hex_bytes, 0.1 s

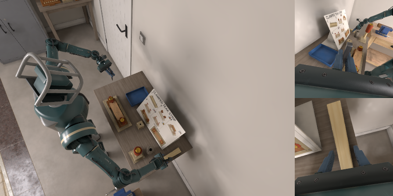R 277 1360 165, 46 85 26, 48 1 -88, 54. L -167 1105 766, 70 34 -63, -67 0 -74, 8. Base. Camera 2189, 9 88 46, 99 -10 0

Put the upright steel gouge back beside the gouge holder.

8667E174280B8027EA7C380D83290B7CB800812FF0800800800
